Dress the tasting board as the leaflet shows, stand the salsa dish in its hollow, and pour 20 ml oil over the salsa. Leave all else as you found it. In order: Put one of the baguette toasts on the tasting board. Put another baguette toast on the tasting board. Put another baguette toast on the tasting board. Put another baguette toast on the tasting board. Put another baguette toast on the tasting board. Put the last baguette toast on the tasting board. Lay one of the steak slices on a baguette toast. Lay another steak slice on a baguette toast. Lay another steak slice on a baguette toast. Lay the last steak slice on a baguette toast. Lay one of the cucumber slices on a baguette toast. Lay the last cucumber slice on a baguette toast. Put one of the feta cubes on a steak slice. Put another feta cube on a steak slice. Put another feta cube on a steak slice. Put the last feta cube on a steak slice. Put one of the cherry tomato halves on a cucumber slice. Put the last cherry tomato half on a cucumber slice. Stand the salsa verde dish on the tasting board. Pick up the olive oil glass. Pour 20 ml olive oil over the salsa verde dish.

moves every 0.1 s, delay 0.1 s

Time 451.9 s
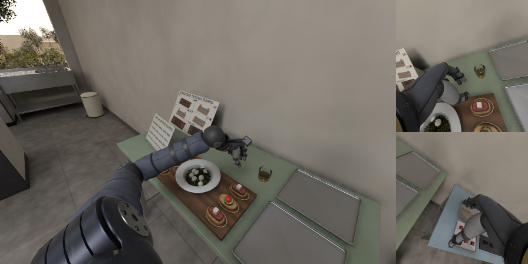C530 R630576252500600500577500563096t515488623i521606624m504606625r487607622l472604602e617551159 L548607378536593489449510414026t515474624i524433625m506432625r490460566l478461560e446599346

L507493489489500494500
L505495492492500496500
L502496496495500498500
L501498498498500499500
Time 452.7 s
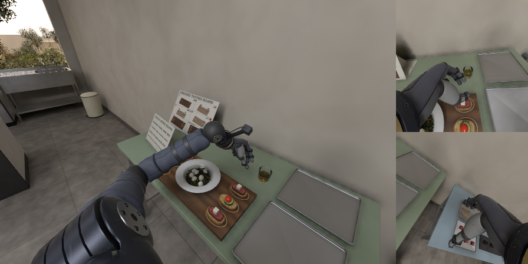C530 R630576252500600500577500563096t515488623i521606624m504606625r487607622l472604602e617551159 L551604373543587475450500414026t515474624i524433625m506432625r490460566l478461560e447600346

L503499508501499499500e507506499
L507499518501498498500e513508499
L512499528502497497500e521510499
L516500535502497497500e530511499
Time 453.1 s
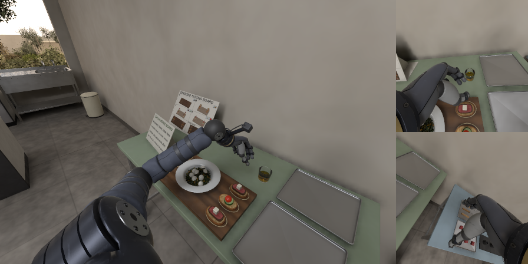C530 R630576252500600500577500563096t515488623i521606624m504606625r487607622l472604602e617551159 L553604378545586477452502413026t515474624i524433625m506432625r490460566l478461560e451602346

L519503538501497498500e537512498
L523507537501497499500e543511496
L526512533e546509495
L529515526500500501500e547506494
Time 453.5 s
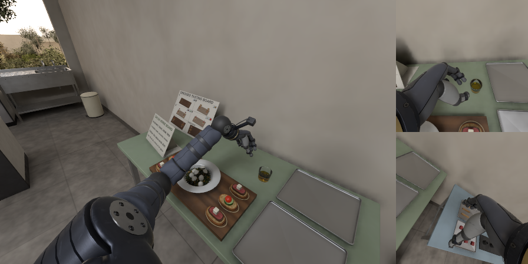C530 R630576252500600500577500563096t515488623i521606624m504606625r487607622l472604602e617551159 L564607396548585479455504411026t515474624i524433625m506432625r490460566l478461560e472608345

L530517517499501502500e545503493
L529516509499502502500e540500492
L526514503500503502500e533498493
L520510500500503502500e524497495
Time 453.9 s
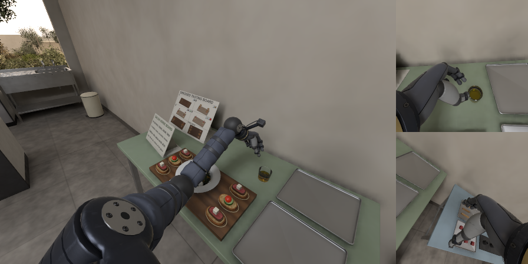C530 R630576252500600500577500563096t515488623i521606624m504606625r487607622l472604602e617551159 L576614401545586476451501413026t515474624i524433625m506432625r490460566l478461560e489608342

L512506499e514498497
L504503499e506500498
L500501500500500500500
hold
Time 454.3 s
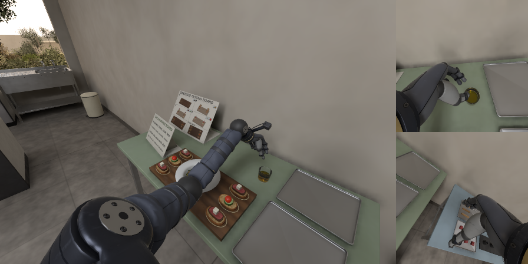C530 R630577252500600500577500563096t515488623i521606624m504606625r487607622l472604602e617551159 L579616401544586475450500413026t515474624i524433625m506432625r490460566l478461560e493607341

hold
L500504500t500504500i500497500m500497500
L500508500t500512500i500488500m500488500
L500510499t500520500i500481500m500481500
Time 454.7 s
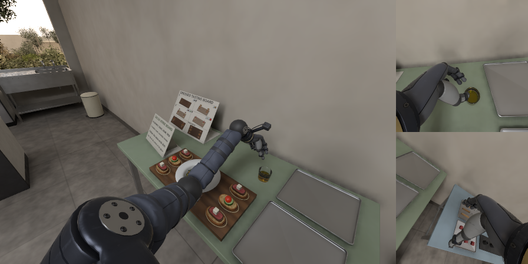C530 R630577252500600500577500563096t515488623i521606624m504606625r487607622l472604602e617551159 L579617401543586475450500413030t515475624i524431625m506431625r490460566l478461560e493607341

L500510499t500523500i500477500m500477500
L500510500
L500510500
L500510500
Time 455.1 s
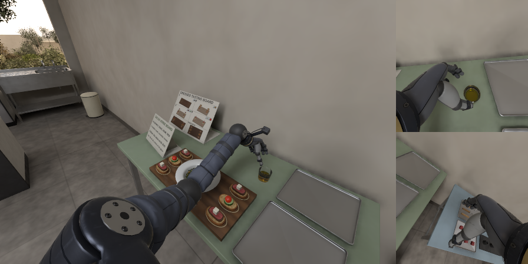C530 R630577252500600500577500563096t515488623i521606624m504606625r487607622l472604602e617551159 L579622401544586475450500413079t515500625i524406626m506406625r490460566l478461560e492610339

L500510500
L500510500
L500510500501500501500
L500510500
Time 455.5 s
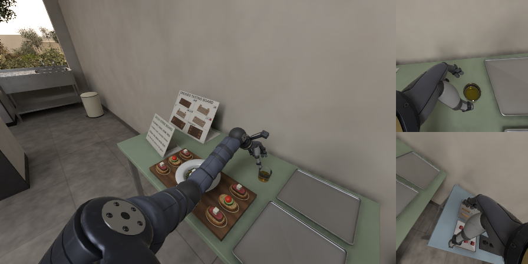C530 R630577252500600500577500563096t515488623i521606624m504606625r487607622l472604602e617551159 L579626401543587475450500413080t515501624i524406625m506406625r490460566l478461560e492611339

L500509499500500500500
L499506499
L499502500
hold
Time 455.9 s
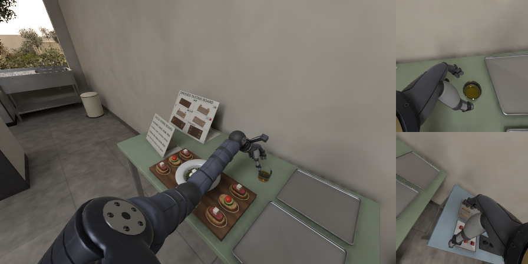C530 R630577252500600500577500563096t515488623i521606624m504606625r487607622l472604602e617551159 L579629401543587475450500413080t515501624i524406625m506406625r490460566l478461560e491612338

hold
hold
L502505499
L504510498
L505516497
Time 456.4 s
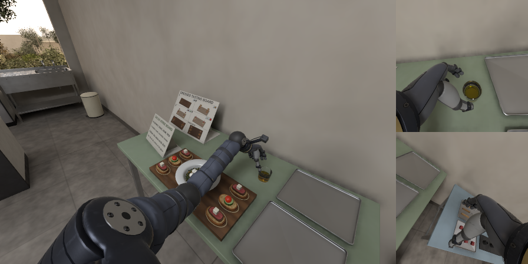C530 R630577252500600500577500563096t515488623i521606624m504606625r487607622l472604602e617551159 L580631400543587475450500413080t515501624i524406625m506406625r490460566l478461560e492612337

L507518496
L508519495
L509518495
L507514496
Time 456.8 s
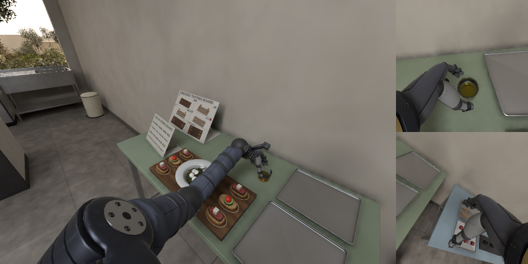C530 R630577252500600500577500563096t515488623i521606624m504606625r487607622l472604602e617551159 L583640399543587475450500414080t515501624i524406625m506406625r490460566l478461560e494614335

L504509497
L502505498
hold
hold
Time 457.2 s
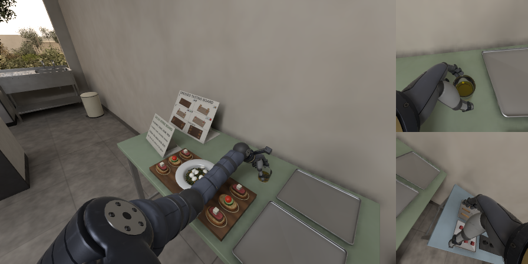C530 R630577252500600500577500563096t515488623i521606624m504606625r487607622l472604602e617551159 L585642398543587475450500413080t515501624i524406625m506406625r490460566l478461560e494615334

Lt500496500i500504500m500504500
Lt500495500i500505500m500505500
Lm500505500
Lt500495500i500505500m500505500
Lt500495500i500505500m500505500
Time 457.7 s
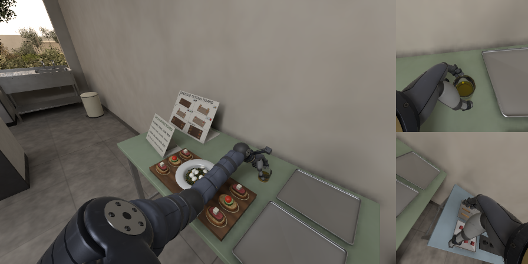C530 R630577252500600500577500563096t515488623i521606624m504606625r487607622l472604602e617551159 L585642398543587475450500413071t515496624i524410625m506411625r490460566l478461560e494615334

Li500505500m500505500
Lt500496500i500505500m500505500
Lt500496500i500505500m500505500
Lt500496500i500505500m500505500
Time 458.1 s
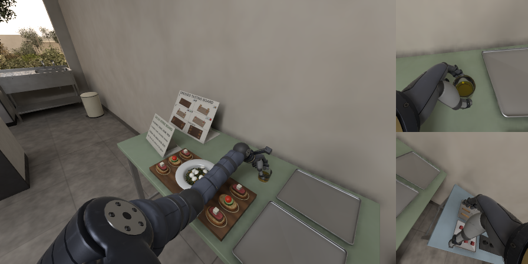C530 R630577252500600500577500563096t515488623i521606624m504606625r487607622l472604602e617551159 L585642398543587475450500413059t515491624i524417625m506417625r490460566l478461560e494615334

Lt500496500i500505500m500505500
Lt500501500i500500499m500505500
Lt501488499i499505499m500505498r500500499l501500499
Lt502474496i499511499m500510497r500500497l501500497
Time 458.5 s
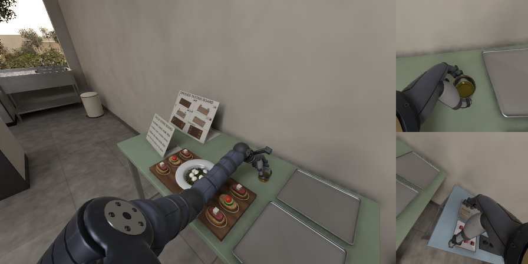C530 R630577252500600500577500563096t515488623i521606624m504606625r487607622l472604602e617551159 L585642398543587475450500413054t515490624i524420625m506421625r490460566l479461559e494615334

Lt503463492i499517498m500515496
Lm500515496r500500497l501500497
Lt503465491i498519496m500518495r500500497l501500498
Ll500500498
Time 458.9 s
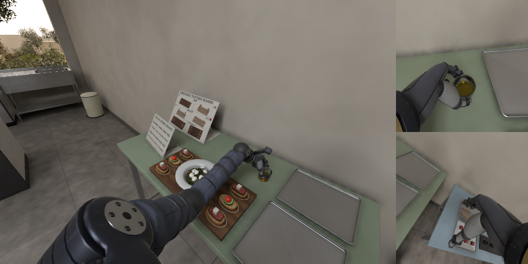C530 R630577252500600500577500563096t515488623i521606624m504606625r487607622l472604602e617551159 L585642398543587475450500413051t515487624i524420625m506421625r490460562l479461556e494615334

Lr500500497l500500498
hold
Lt503465491i498519497r500499497l500499498
hold
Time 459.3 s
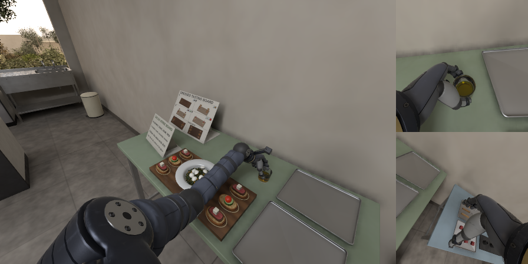C530 R630577252500600500577500563096t515488623i521606624m504606625r487607622l472604602e617551159 L585642398543587475450500413051t515487624i524421625m506421625r490460559l479460554e494615334

L500499500
Lr500499498l500499498
hold
L500499500
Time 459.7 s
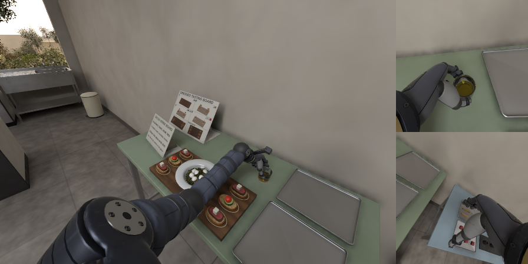C530 R630577252500600500577500563096t515488623i521606624m504606625r487607622l472604602e617551159 L585642398543587475450500413051t515487624i524421625m506421625r490459557l478459552e494615334

Lr499498499
hold
L500494500
L500485500
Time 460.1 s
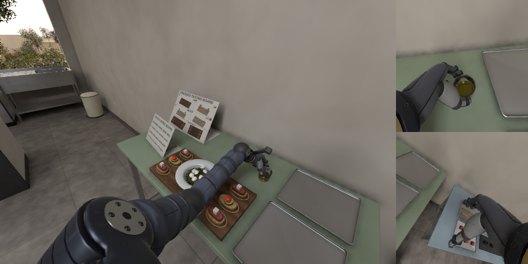C530 R630577252500600500577500563096t515488623i521606624m504606625r487607622l472604602e617551159 L585641398543587475450500413051t515487624i524421625m506421625r490457556l478459551e495614334

L499474500500501500500
L497462500500502500500
L491455500500503500500
L483453500500503500500
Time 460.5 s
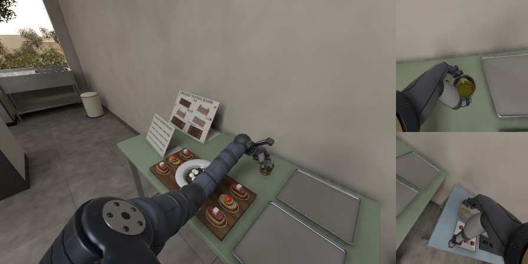C530 R630577252500600500577500563096t515488623i521606624m504606625r487607622l472604602e617551159 L584629398543587474448500414051t515487624i524421625m506421625r490457556l478459551e495612336

L472459500500504500500
L461468501500504500500
L453479501499504500500
L449488500499505500500
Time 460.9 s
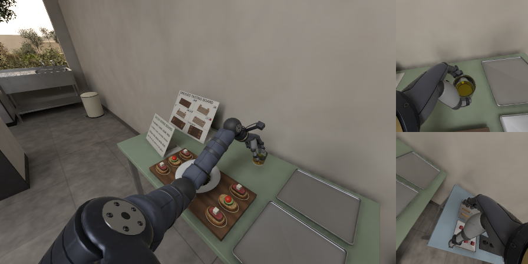C530 R630577252500600500577500563096t515488623i521606624m504606625r487607622l472604602e617551159 L567612398541587472443501418051t515487624i524421625m506421625r490457556l478459551e484610342

L448495500499505500500
L447499500500505500500
L447500500500505500500
L447501501499505500500
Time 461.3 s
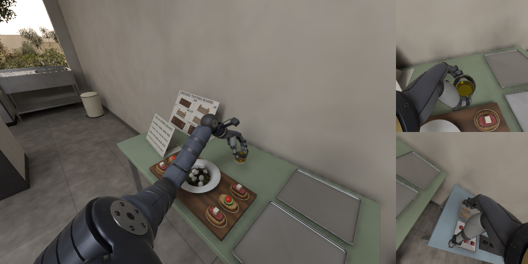C530 R630577252500600500577500563096t515488623i521606624m504606625r487607622l472604602e617551159 L544611398539587470438501422051t515487624i524421625m506421625r490457556l478459551e467612341

L447501501499505500500
L447502500500504500500
L447503500500504501500
L447503500499504501500
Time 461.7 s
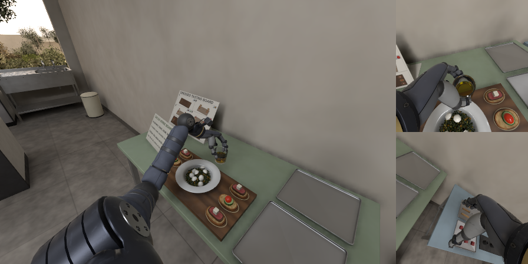C530 R630577252500600500577500563096t515488623i521606624m504606625r487607622l472604602e617551159 L521611398537587467433501426051t515487624i524421625m506421625r490457556l478459551e452613338

L449504501499504500500
L453506501500503500500
L461506500500503501500
L471505500
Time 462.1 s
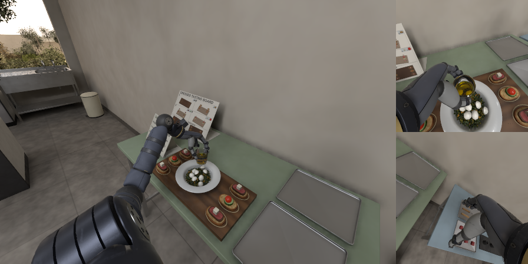C530 R630577252500600500577500563096t515488623i521606624m504606625r487607622l472604602e617551159 L501614398536587465430501429051t515487624i524421625m506421625r490457556l478459551e442612334

L483503500
hold
L499499500
L500499500
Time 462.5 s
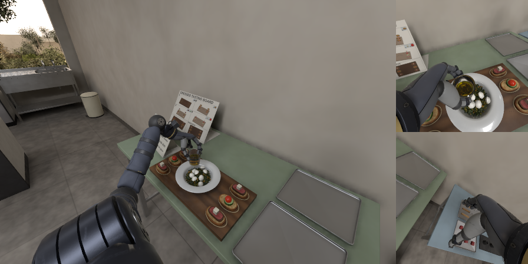C530 R630577252500600500577500563096t515488623i521606624m504606625r487607622l472604602e617551159 L496614398535587465429500430051t515487624i524421625m506421625r490457556l478459551e440612333

hold
L499499499502500502500
L498497499505500505500
L499496498508500508500
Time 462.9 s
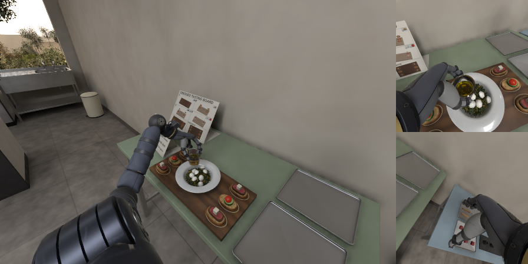C530 R630577252500600500577500563096t515488623i521606624m504606625r487607622l472604602e617551159 L496614398532589468429500430051t515487624i524421625m506421625r490457556l478459551e439612333

L499496497511500511500
L500496497513500512500
L501495498513500512500e495498500
L501496499513500513500
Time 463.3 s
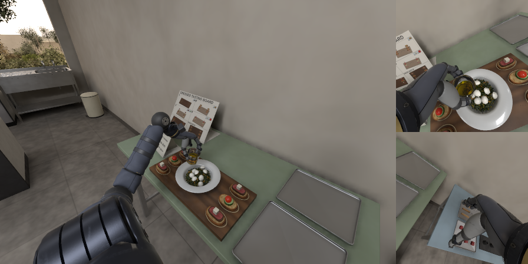C530 R630576252500600500577500563096t515488623i521606624m504606625r487607622l472604602e617551159 L495613397515598485429500429051t515487624i524421625m506421625r490457556l478459551e436611333

L502497498513500513500
L502498497513500512500
L502499497513501512500
L502499497512501512500
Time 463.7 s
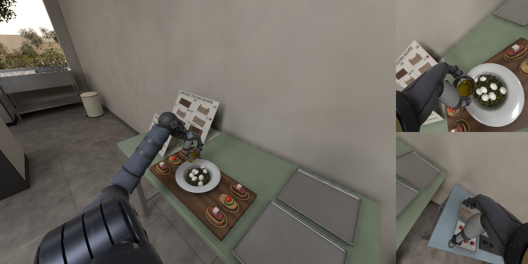C530 R630576252500600500577500563096t515488623i521606624m504606625r487607622l472604602e617551159 L495612397496600505429501430051t515487624i524421625m506421625r490457556l478459551e433608333

L502500498510500510500
L502500498508500508500
L502501498506500506500
L501501499505500505500
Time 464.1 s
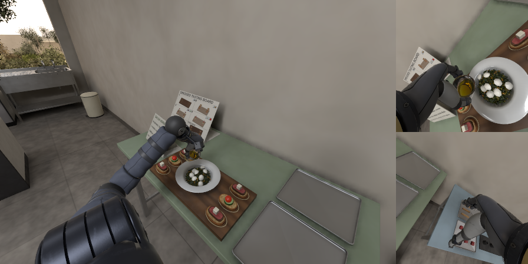C530 R630576252500600500577500563096t515488623i521606624m504606625r487607622l472604602e617551159 L495612397484597517429500430051t515487624i524421625m506421625r490457556l478459551e431607333

L501500499504500504500
L501500498504500504500
L501501498505500505500
L502500498505500505500
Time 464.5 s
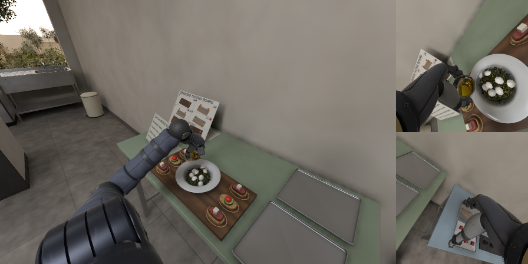C530 R630576252500600500577500563096t515488623i521606624m504606625r487607622l472604602e617551159 L496612397476594524429500430051t515487624i524421625m506422625r490457556l478459551e430605333

L502500498505500504500
L501501499505500504500t504465491m499517496
L501502499504500505500
L501501498504500505500
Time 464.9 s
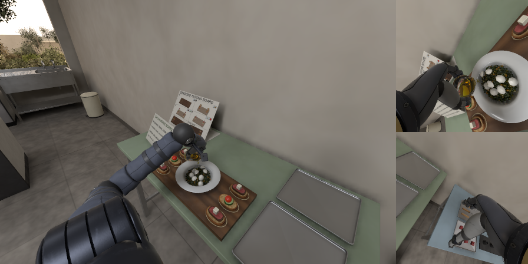C530 R630576252500600500577500563096t515488623i521606624m504606625r487607622l472604602e617551159 L496613396470591530429500430051t515487624i524421625m506422625r490457556l478459551e429605333

L502501498505500504500
L501501498504500503500
hold
hold
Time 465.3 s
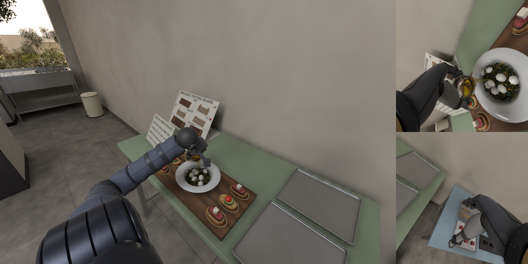C530 R630576252500600500577500563096t515488623i521606624m504606625r487607622l472604602e617551159 L496613396466587535429500430051t516487624i524421625m506422625r490457556l478459551e429604334

hold
hold
hold
hold
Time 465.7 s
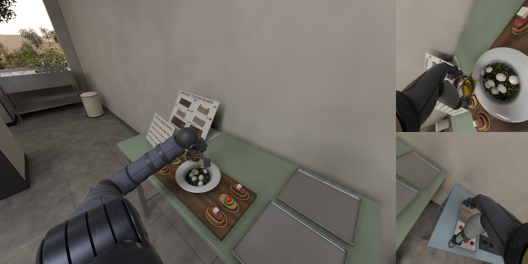C530 R630576252500600500577500563096t515488623i521606624m504606625r487607622l472604602e617551159 L496613396466587535429500430051t516487624i524421625m506422625r490457556l478459551e429604334

Lt501465491i499519496
hold
hold
hold
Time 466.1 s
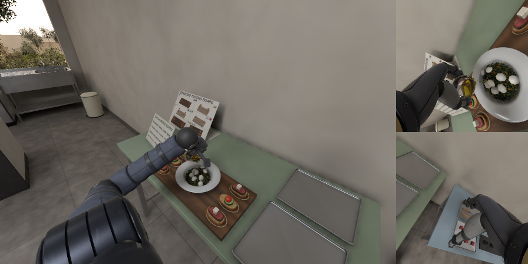C530 R630576252500600500577500563096t515488623i521606624m504606625r487607622l472604602e617551159 L496613396466587535429500430050t515487624i524421625m506422626r490457556l478459551e429604334

hold
hold
hold
hold
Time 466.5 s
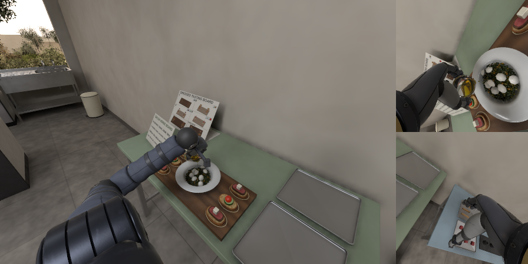C530 R630576252500600500577500563096t515488623i521606624m504606625r487607622l472604602e617551159 L496613396466587535429500430050t515487624i524421625m506422626r490457556l478459551e429604334

hold
L499498501498500498500
L498497502493500493500
L497496503489500490500
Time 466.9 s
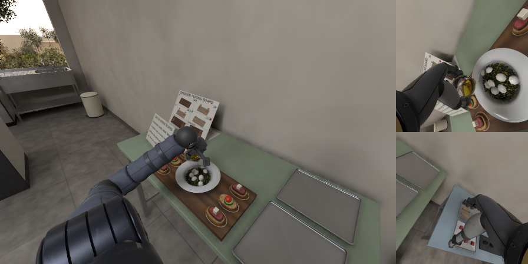C530 R630576252500600500577500563096t515488623i521606624m504606625r487607622l472604602e617551159 L496613396470590531429500430050t515487624i524421625m506422626r490457556l478459551e429605334

L497496503488500488500
L497497503487500487500
L497497503487500488500
L497497503488500488500
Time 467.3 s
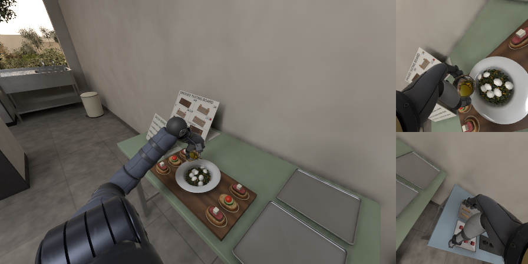C530 R630576252500600500577500563096t515488623i521606624m504606625r487607622l472604602e617551159 L496612397486598515429500430050t515487624i524421625m506422626r490457556l478459551e431607333

L497499503488500488500
L497500503487500488500
L497501502487500488500
L498502501488500488500
